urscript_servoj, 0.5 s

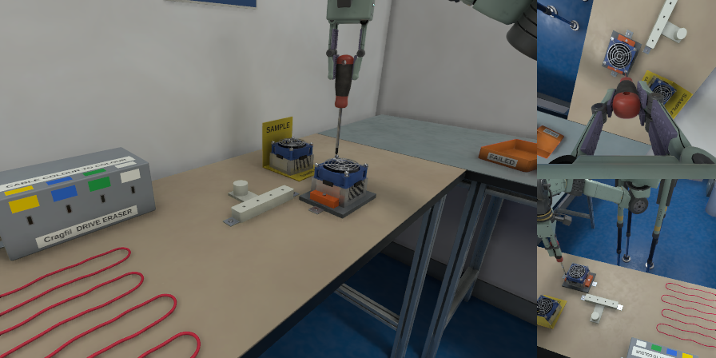R joints 56 113 -70 69 -74 115 -97, 751 -170 1077, 0 0 -100, 88 47 0, 33. Torso joints 590. Base. Camera 314 400 1128, 71 -59 -40, -64 -77 1
servoj([0.9707, 1.9680, -1.2266, 1.1960, -1.2939, 2.0143, -1.6975])
rq_move(185)
set_torso([0.590])
set_base([0.000, 0.000, 0.0000])

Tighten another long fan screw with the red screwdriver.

servoj([0.9820, 1.9599, -1.2347, 1.2184, -1.2889, 1.9996, -2.4345])
rq_move(205)
set_torso([0.591])
set_base([0.000, 0.000, 0.0001])
